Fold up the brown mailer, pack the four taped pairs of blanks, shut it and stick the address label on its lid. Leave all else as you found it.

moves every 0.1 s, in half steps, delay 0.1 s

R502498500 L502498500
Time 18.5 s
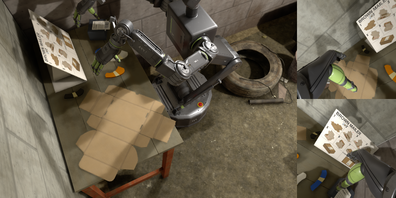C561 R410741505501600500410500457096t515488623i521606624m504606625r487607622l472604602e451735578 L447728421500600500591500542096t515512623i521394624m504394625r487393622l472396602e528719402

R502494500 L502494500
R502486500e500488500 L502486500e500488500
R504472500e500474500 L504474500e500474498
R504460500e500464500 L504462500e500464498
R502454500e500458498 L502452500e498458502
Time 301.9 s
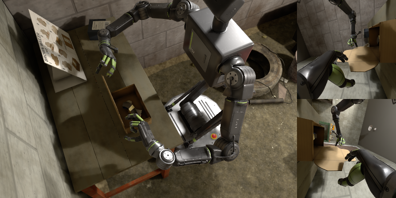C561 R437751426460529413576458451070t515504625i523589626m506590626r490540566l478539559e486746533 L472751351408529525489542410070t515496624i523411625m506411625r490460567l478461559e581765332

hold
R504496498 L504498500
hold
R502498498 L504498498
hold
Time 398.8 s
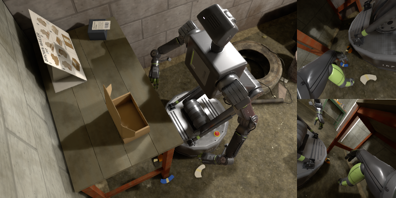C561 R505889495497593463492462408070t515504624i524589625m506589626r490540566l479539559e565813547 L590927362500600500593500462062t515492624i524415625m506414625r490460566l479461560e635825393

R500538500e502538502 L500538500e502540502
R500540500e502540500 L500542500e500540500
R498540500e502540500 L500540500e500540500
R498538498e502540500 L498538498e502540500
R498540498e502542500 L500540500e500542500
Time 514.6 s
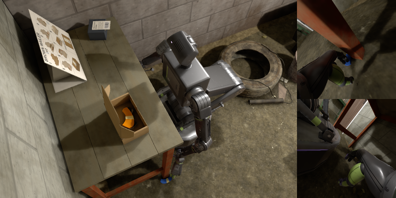C561 R474941512497593463493463408070t515504624i524589625m506589626r490540566l479539559e534865564 L539993356500600500533500594053t515487624i524419625m507419625r490459566l479460559e580877378

L500506500
L498506502
L500506500
L500500500
hold
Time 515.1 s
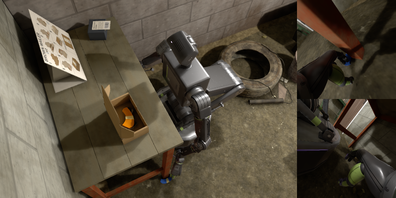C561 R474941512497593463493462408070t515504624i524589625m506589626r490540566l479539559e534865564 L539994356500600500533500594053t515487624i524420625m506420625r490459566l479460559e579878379

L500500500m500499500
hold
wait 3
L506500500
L514502502
L520502504
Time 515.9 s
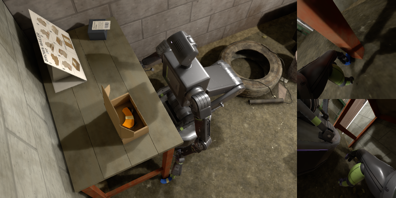C561 R474941512497593463493463408070t515504624i524589625m506589626r490540566l479539559e534865564 L540994356500600500534500594053t515487625i524419625m507419625r490459566l479460559e580878379

L526502504500502500500
L532502506500504500500
L536502510500504500500
L542502512500504500500
L542500510500506500500
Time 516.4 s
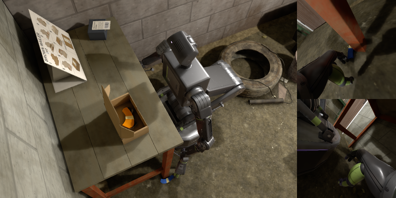C561 R474941512497593463493463408070t515504624i524589625m506589626r490540566l479539559e534865564 L549995358500600499536501593053t515487625i524419625m507419625r490459566l479460559e585877380

L544502510502506500500
L540502510502506500500
L540502510500508500500
L540502510500512500500
L540502510500514500500
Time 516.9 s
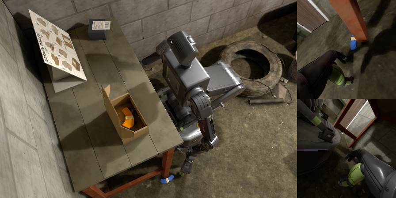C561 R474941512497593463493463408070t515504624i524589625m506589626r490540566l479539559e534865564 L560995361500600500544500590053t515487625i524419625m507419625r490459566l479460559e591875380

L538502508500514500500
L540502510500514500500
L538502510500516500500
L538502510500516500500
L538502510502514500500
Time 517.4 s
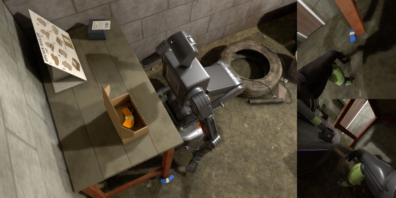C561 R474941512497593463493463408070t515504624i524589625m506589626r490540566l479539559e534865564 L571996364500600500556501583053t515487625i524419625m507419625r490459566l479460559e594874382

L524500506502508500500
hold
hold
hold
L488478492498492498500
L476458484498482498500
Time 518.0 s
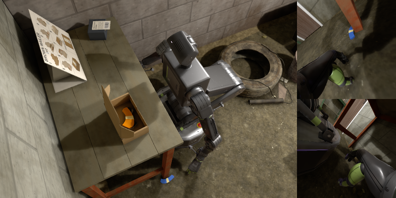C561 R474941512497593463493463408070t515504624i524589625m506589626r490540566l479539559e534865564 L574996364500600500558500581053t515487625i524419625m507419625r490459566l479460559e596873380

L468466480500474500500
L460486480502470504500
L452496478502466506500
L446498476502464506500
L442498474502462506500e468514500
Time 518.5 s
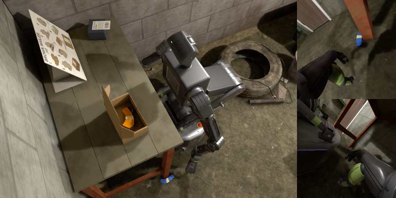C561 R474941512497593463493463408070t515504624i524589625m506589626r490540566l479539559e534865564 L563990359497600501534500594053t515487625i524419625m507419625r490459566l479460559e596871377

L442498474500462506500e462516500
L440498473500462504500
L442500476502464504500
L442502478502474504500
L440504479500484502500
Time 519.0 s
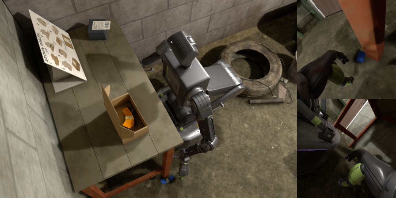C561 R474941512497593463493463408070t515504624i524589625m506589626r490540566l479539559e534865564 L547990352492600500500500600053t515487625i524419625m507419625r490459566l479460559e585876379

L446504482498488502500
L456508484498488502500
L472514490
L486516494500498500500
L496510498
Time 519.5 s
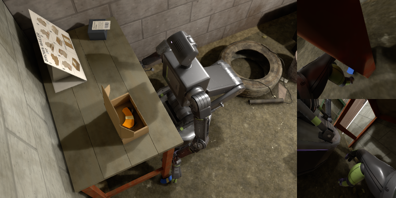C561 R474941512497593463493463408070t515504624i524589625m506589626r490540566l479539559e534865564 L535993348490599499491500600053t515487625i524419625m507419625r490459566l479460559e574880382

hold
hold
L500500500
hold
hold
L496500498500496502500
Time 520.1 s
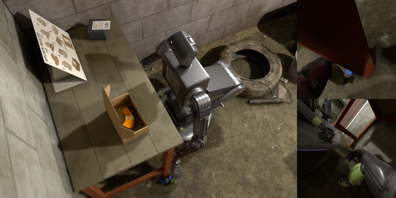C561 R474941512497593463493463408070t515504624i524589625m506589626r490540566l479539559e534865564 L535993348490599499490500600053t515487625i524419625m507419625r490459566l479460559e573880383

L492502498500492504500
L492504498500490504500
L496504498500492502500
L498506498500496500500
L498508500500498500500
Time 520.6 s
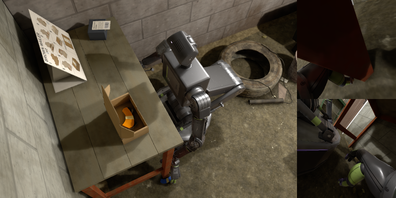C561 R474941512497593463493463408070t515504624i524589625m506589626r490540566l479539559e534865564 L534995347488599498484500599053t515487625i524419625m507419625r490459566l479460559e570881384

L500508500
L500506498
L500506500
L500506500
L500504500
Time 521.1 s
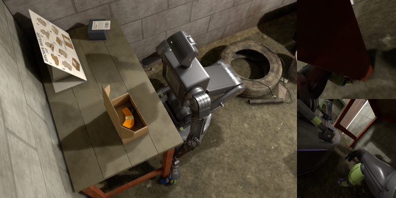C561 R474941512497593463493463408070t515504624i524589625m506589626r490540566l479539559e534865564 L533996347488599498483500599053t515487625i524419625m507419625r490459566l479460559e566882386

L500500500
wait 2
L500500500
hold
Lm500500501
hold
L500498500
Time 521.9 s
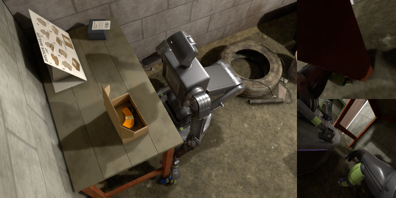C561 R474941512497593463493462408070t515504624i524589625m506589626r490540566l479539559e534865564 L533996347488599498483500599053t515487625i524419625m506419625r490459566l479460559e567882386

hold
hold
Lt500498500i500502500m500503500
Lt500495500i500505500m500506499
Li500505500
Lt500495500i500505500m500506500
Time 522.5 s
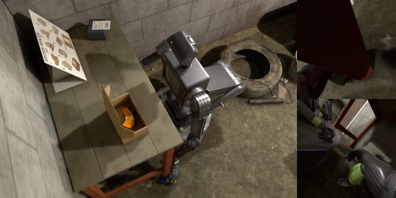C561 R474941512497593463493463408070t515504624i524589625m506589626r490540566l479539559e534865564 L533996347488599498483500599045t515484625i524423625m506424625r490459566l479460559e567882386

Lt500496500i500505500m500505500
Lt500496500i500505500m500505500
Lt500496500i500505500m500505500
Lt500501500i500499500m500505500
Lt500501500i500499500m500505500
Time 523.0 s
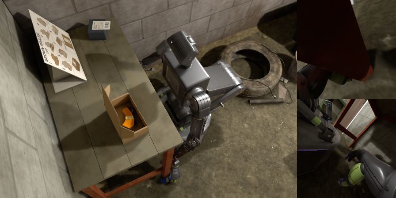C561 R474941512497593463493463408070t515504624i524589625m506589626r490540566l479539559e534865564 L533996347488599498483500599036t515480625i524427626m506432625r490459566l479460559e567882386

Lm500505500
Lm500505500
Lm500505500
Lm500505500
Lt500495499i500502499m500501499r500500499
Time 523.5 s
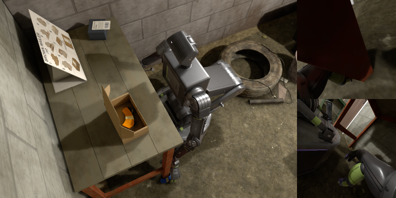C561 R474941512497593463493463408070t515504624i524589625m506589626r490540566l479539559e534865564 L533996347488599498483500599035t516482625i524426626m506438626r490459566l479460559e567882386

Lt500489498i500504499m500502498r500500497l500500498
Li500504499
Lm500504499r500500497l500500497
Li499505500m500505498r500500497
Lt499492499m499506498r500500497l501499498
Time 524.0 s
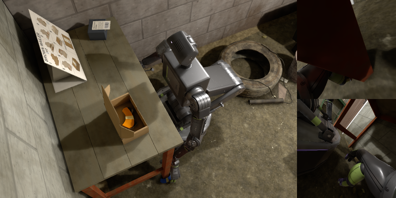C561 R474941512497593463493463408070t515504624i524589625m506589626r490540566l479539559e534865564 L533996347488599498483500599030t516478624i524428625m507437625r490459562l479460556e567882386

Lt499491498i499506499m499506497r500500497l501499498
Lr500500497l500499498
Lt498490498l500500498
L504500500r500499497l500500498
L508498500l500499498
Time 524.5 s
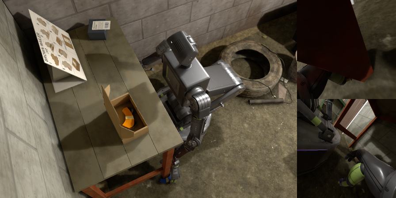C561 R474941512497593463493462408070t515504624i524589625m506589626r490540566l479539559e534865564 L534996347487599498483500599028t517477624i523429625m506439624r490459558l479459553e568882386

L514498500t497492499i500503500m500504499
L520500500t497497500i500500501m500502500r499499499
L526500500t498496499i500501500m500502500r499499501l500500501
L532500502t498495499m500503500
L536502506t498494498i500502499m500503499r500499500
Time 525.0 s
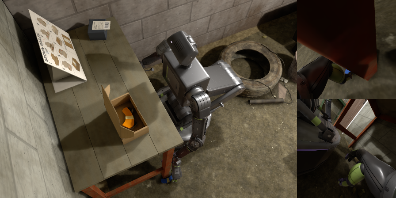C561 R474941512497593463493463408070t515504624i524589625m506589626r490540566l479539559e534865564 L538995347487599498483500599021t518472623i523432625m506440625r490458558l478458552e573881384

L536502510t498494499i500502500l500500499
L544502510500502500500t498494499i500503500m500504499r500499498
L542498512500504500500i500503500
L540498512500506500500t499504502i501500501m501500502r500502506l501502506
L522500506t499502502i501502501m501501502r500503510l501503508
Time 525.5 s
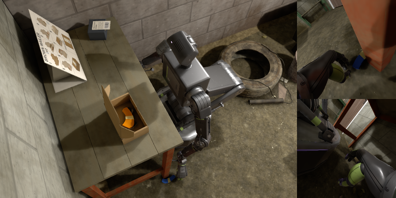C561 R474941512497593463493463408070t515504624i524589625m506589626r490540566l479539559e534865564 L549995350487599498486500599010t516466622i523436625m506445624r490458558l478459553e582879384

Lt499501502i500503501m500502502l501502507
Lt500497501i500505500m500505500
L500500500t500496501i500506500
Lt500495500i500506500
Lt500494500i500506500m500501500
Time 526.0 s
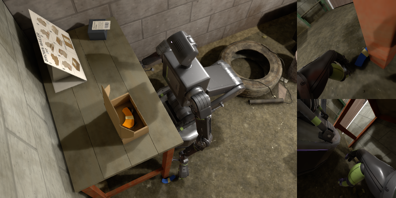C561 R474941512497593463493463408070t515504624i524589625m506589626r490540566l479539559e534865564 L550995351487599498487500599004t515464625i524442626m506449625r490460566l479461560e582879384

Lt499500500i500500499m500493501
L496498504498490500500t500515500i500487500m500482500
L492498508496478498500t500524499i500479500m500476500
L488498510494474498500t500520499i500483500m500483499
L488498506494472496500i500488500m500487500
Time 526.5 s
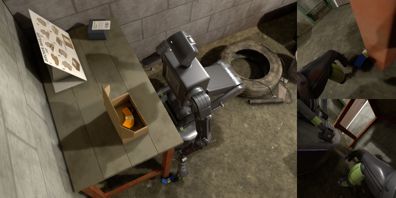C561 R474941512497593463493463408070t515504624i524589625m506589626r490540566l479539559e534865564 L548995352488599494474503597040t515481624i524426625m506427625r490460566l479461560e580881387

L486500502496476496500
L482500498498480498500
L482500496498484498500
L478502494498486498500
L478502492500490498500
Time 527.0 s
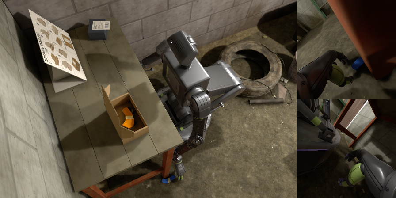C561 R474941512497593463493463408070t515504624i524589625m506589626r490540566l479539559e534865564 L544995351492599490457506590050t515485624i524421626m507421625r490460566l479461560e570883391

L478502492500494500500
L478502492500496500500
L478502490
L480504490
L482504492
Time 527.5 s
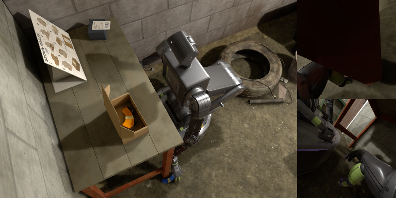C561 R474941512497593463493463408070t515504624i524589625m506589626r490540566l479539559e534865564 L538996349493599489453506588050t515485624i524421626m507421625r490460566l479461560e561883392

L486502494
hold
Lt502501501
hold
hold
Lt503500501
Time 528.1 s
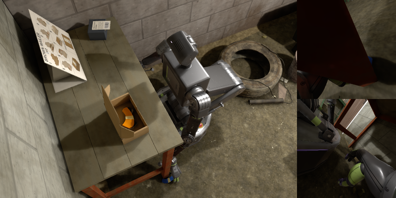C561 R474941512497593463493462408070t515504624i524589625m506589626r490540566l479539559e534865564 L537996348493599490454506588050t513486624i524421626m507421625r490460566l479461560e558883392

L502500498502500500500
Lt504501500
hold
hold
Lt500495500i500505500m500505500
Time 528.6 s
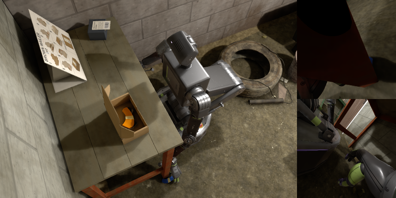C561 R474941512497593463493462408070t515504624i524589625m506589626r490540566l479539559e534865564 L537996348493599491454505588050t516486625i524421626m507421625r490460566l479461560e559883391

Lt499495500
Li500506500m500505500
Lt499496500i500506500m500505500
Lt499496500i500506500m500505500
Lt499496500i500506500m500505500
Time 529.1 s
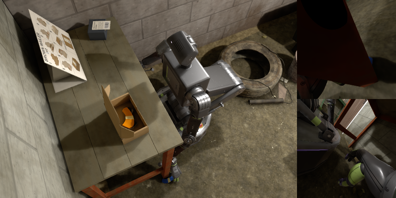C561 R474941512497593463493462408070t515504624i524589625m506589626r490540566l479539559e534865564 L537996348493599490454505588038t516481625i524429626m506428625r490460566l479461560e559883391

Lt500495500i500506500m500505500
Lt500495500i500506500m500505500
Lt500499500i500501500m500505500
Lm500505500
Lm500505500
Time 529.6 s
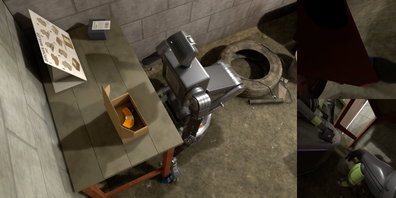C561 R474941512497593463493463408070t515504624i524589625m506589626r490540566l479539559e534865564 L537996348493599490454505588028t515477625i524433626m506435625r490460566l479461560e559883391

Lm500505500
Lt500496499i499504499m500501499
Lt500491498i499506498m500502498r500500498l500500499
Lt501486497i499507498m500504498r500500497l501500497
Lt501486497i499507498m499505498
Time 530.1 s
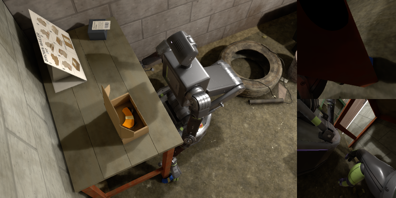C561 R474941512497593463493463408070t515504624i524589625m506589626r490540566l479539559e534865564 L537996348493599490454505588026t515476624i524434625m507438625r490460565l479461559e559883391

Lr500500497l501499497
Lr500500497l501500497
Lt500488498m500505498
Lr500500497l500500498
hold
Lt500488497r500499497l500500498
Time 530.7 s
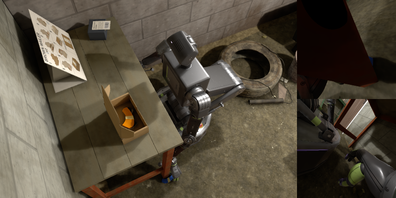C561 R474941512497593463493462408070t515504624i524589625m506589626r490540566l479539559e534865564 L537996348493599490454505588025t515476625i524434625m506438625r490460559l479460554e559883391

hold
L500502500r500499498l500499498
hold
hold
L502500498498498498500t499488497r500499499l500499499
L504498496494496496500
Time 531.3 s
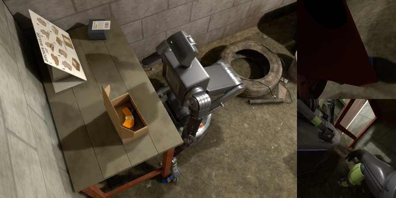C561 R474941512497593463493462408070t515504624i524589625m506589626r490540566l479539559e534865564 L537996348493599490453505588025t515476624i523434625m506438625r490459557l478460552e557883392

L508496494492496496500
L510496496492496496500i500506499r499499499l500499500
L512498496492496496500
L514500496494498496500i500501500m500505498
L514500498496498498500
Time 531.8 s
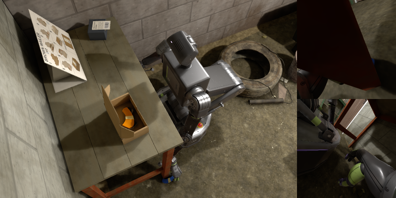C561 R474941512497593463493462408070t515504624i524589625m506589626r490540566l479539559e534865564 L539996347497598483450513586021t514474624i524438625m506439625r490458556l478458551e550883395

L516500502496498498500
L520500504
L520500506i500502500m499508497r500499500
L524502506500502498500t500492499i500503499
L522502506502504500500
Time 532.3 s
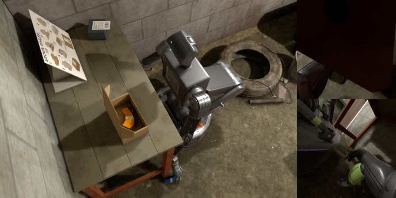C561 R474941512497593463493462408070t515504624i524589625m506589626r490540566l479539559e534865564 L544995347498598481450516585019t515472623i523439625m506437625r490457556l478458551e558884394

L526502508504508502500
L530502510504508502500m500507498
L530504512504508500500m500508497
L530504510504510500500
L530504508506512502500t498491498i500502500
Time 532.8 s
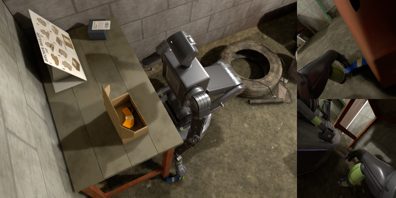C561 R474941512497593463493462408070t515504624i524589625m506589626r490540566l479539559e534865564 L549995350496598483456514589017t516472624i523441624m506438625r490457556l478458551e571883392

L528504506506514502500t501491498m500505499
L524502504506514502500i500502500
L524502504508514502500t501496499i499502500m500501501
L516500502t501497499i499502500m500502500
L504500502502504500500t499503503i501500502m500501502r500503510l501503509
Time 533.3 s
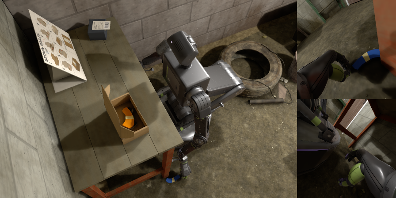C561 R474941512497593463493462408070t515504624i524589625m506589626r490540566l479539559e534865564 L557996351493599489467508594001t516461622i523444624m506446623r490457556l478458551e580881389

Li501500502m500501502
L500500500t499502502i501502501m500502501
Lt500496500i500505500m500503500
Lt500509500i500489500m500486500
L498498502t500522500i500480500m500474500
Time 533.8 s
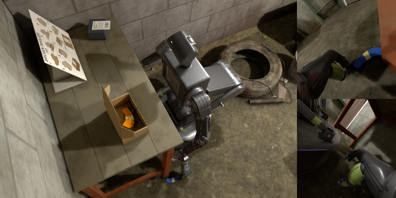C561 R474941512497593463493463408070t515504624i524589625m506589626r490540566l479539559e534865564 L557996352493599490468508595000t515462624i524447626m506449625r490460566l479461560e580881389

L498496502t500524500i501473500m500477500
L498496502502502500500i500483500m500484500
hold
L498498502500502500500
L496498502500502500500
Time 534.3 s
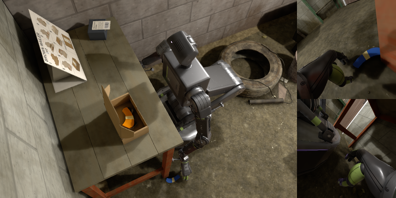C561 R474941512497593463493463408070t515504624i524589625m506589626r490540566l479539559e534865564 L556996352492599490469507595051t515486624i524420626m506420625r490460566l479461560e582881389

L496498500
L496498500502502500500
L496498500
L496500498500502500500
L492500496
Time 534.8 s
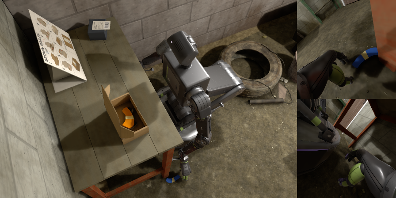C561 R474941512497593463493463408070t515504624i524589625m506589626r490540566l479539559e534865564 L555995352492599491471506595052t515487624i524420626m506420625r490460566l479461560e582881388

L486500494
L478500492502500498500
L472500488
L468500486502500496500
L468500484
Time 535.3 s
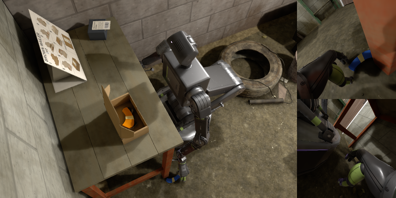C561 R474941512497593463493463408070t515504624i524589625m506589626r490540566l479539559e534865564 L550995350493599492471506596052t515487624i524420626m506420625r490460566l479461560e577882388

L470500486
L472502486
L472502488
L472502486
L474504486
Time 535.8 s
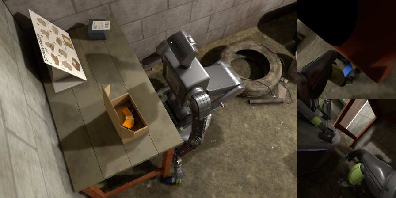C561 R474941512497593463493463408070t515504624i524589625m506589626r490540566l479539559e534865564 L542996346494600492472506596052t515487624i524420626m506420625r490460566l479461560e568882388

L478502490
L488500496
hold
hold
hold
